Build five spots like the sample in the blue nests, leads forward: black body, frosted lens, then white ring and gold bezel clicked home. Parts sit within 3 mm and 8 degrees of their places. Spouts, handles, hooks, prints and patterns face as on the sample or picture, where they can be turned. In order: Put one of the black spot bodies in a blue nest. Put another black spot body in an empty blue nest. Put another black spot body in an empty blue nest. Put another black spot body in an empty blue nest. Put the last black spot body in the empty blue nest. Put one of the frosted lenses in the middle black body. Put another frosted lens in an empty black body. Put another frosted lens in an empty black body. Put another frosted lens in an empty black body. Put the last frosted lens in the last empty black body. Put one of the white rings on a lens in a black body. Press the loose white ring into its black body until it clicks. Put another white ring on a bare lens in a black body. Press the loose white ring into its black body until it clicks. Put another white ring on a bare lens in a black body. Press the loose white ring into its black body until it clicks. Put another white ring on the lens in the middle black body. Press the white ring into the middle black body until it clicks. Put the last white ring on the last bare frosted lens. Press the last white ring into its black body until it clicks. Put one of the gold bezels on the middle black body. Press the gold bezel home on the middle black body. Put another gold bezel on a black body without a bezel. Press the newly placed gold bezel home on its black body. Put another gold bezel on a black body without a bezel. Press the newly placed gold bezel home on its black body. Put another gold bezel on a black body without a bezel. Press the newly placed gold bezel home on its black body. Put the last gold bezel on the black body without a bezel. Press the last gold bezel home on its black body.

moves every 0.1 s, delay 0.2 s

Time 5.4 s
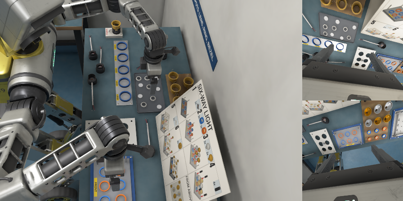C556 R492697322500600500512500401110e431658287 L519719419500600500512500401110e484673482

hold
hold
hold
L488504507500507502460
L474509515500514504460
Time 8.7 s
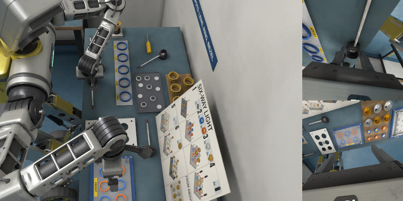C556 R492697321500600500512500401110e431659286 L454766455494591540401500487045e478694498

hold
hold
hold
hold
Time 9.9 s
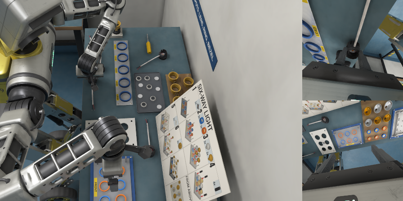C556 R492697321500600500512500401110e431659286 L456761455497591540400500493034e479691498

L531489494500537500500
L533492496500541500500
L534494497500541499500
L535495498500541499500e491477514
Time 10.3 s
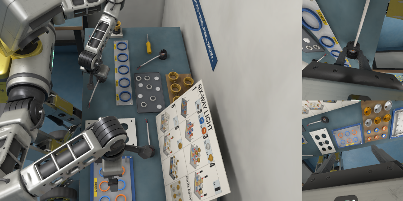C556 R492697321500600500512500401110e431659286 L469756453517591536410500544034e479682498

L535497499501541500500
L534500500500541500500
L532503502500539500500
L525508504500533500500
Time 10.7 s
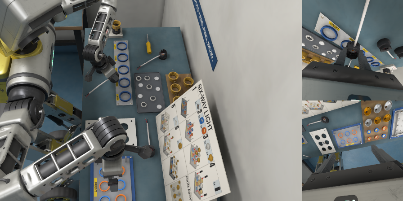C556 R492697321500600500512500401110e431659286 L484755452536591519453500588034e474674506

L515511504500525500500
L507508503500514500500
hold
hold
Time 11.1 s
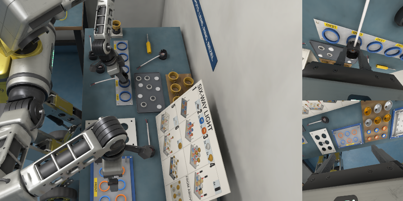C556 R492697321500600500512500401110e431659286 L491759454540591505487500599034e468673513

hold
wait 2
L499500500
hold
hold
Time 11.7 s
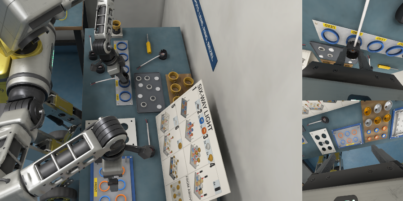C556 R492697321500600500512500401110e431658286 L491759454540591505489500599034e467673514

hold
hold
L501502501e498507504
L501508501e498516506
L500513501e500517503
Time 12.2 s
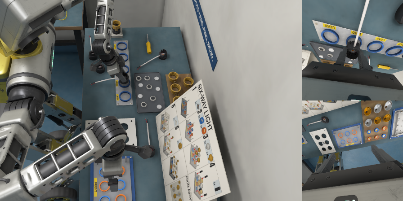C556 R492697321500600500512500401110e431658286 L491759454540591505489500599034e467674514

L500512500
L500508500
L500504500
L500502500500501500510
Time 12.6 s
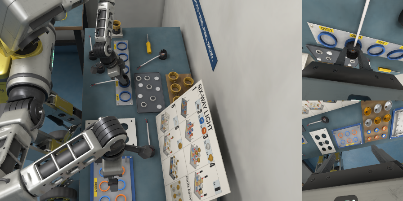C556 R492697321500600500512500401110e431659286 L492764454540591505489500599034e467680515

L500501499
L500501500500500500500
hold
hold
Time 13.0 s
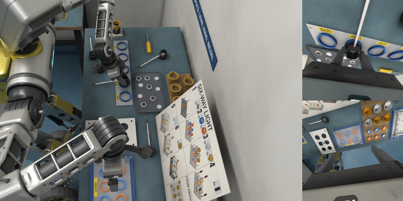C556 R492697321500600500512500401110e431659286 L492765454540591504490500599044e467680515

hold
L500495499
L500489499
L500482500
L501478498500499500500
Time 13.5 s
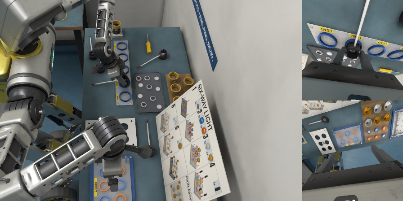C556 R492697321500600500512500401110e431659286 L492764454540591504489500599044e467680515

L505480485500494503500
L511484469499488506500
L514489459498481509500
L515494454497477511500
